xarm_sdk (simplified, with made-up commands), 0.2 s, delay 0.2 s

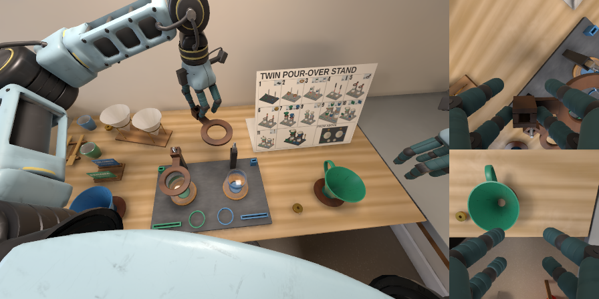R 362 -381 1020, 0 0 -100, 30 -95 0, 40, tips 19 -28 131, 19 28 131, -19 29 131, -19 -28 131. L 449 147 1022, -1 1 -100, -59 -81 0, 42, tips 18 29 131, 19 -29 131, -19 -19 133, -19 20 133. Base. Head 12 57. Camera 121 13 1335, 53 11 -84, 20 -98 0
right.set_servo_cartesian([361.9, -380.9, 1019.8, -180.0, -0.2, 17.5])
right.set_gripper_position(302)
right.move_thumb(18.6, -27.9, 131.0)
right.move_index(18.6, 27.9, 131.1)
right.move_middle(-18.6, 28.6, 130.8)
right.move_ring(-18.6, -28.1, 130.9)
left.set_servo_cartesian([449.2, 146.6, 1021.8, -180.0, 0.6, -36.2])
left.set_gripper_position(322)
left.move_thumb(18.4, 29.3, 130.7)
left.move_index(18.6, -29.2, 130.8)
left.move_middle(-18.6, -18.8, 132.5)
left.move_ring(-18.6, 19.7, 133.0)
base.move(0.0, 0.0, 0.0)
head.move(11.6, 57.4)

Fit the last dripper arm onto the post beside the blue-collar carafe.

right.set_servo_cartesian([361.8, -381.3, 1019.5, -179.9, -0.2, 17.5])
right.set_gripper_position(303)
right.move_index(18.6, 28.0, 131.1)
right.move_ring(-18.6, -28.2, 130.9)
left.set_servo_cartesian([422.0, 37.5, 1024.4, -180.3, -0.1, -67.2])
left.set_gripper_position(323)
left.move_thumb(18.8, 29.1, 130.9)
left.move_index(18.6, -29.5, 131.0)
left.move_middle(-18.6, -9.9, 130.0)
left.move_ring(-18.6, 10.9, 130.7)
base.move(-0.1, 0.2, 0.0)
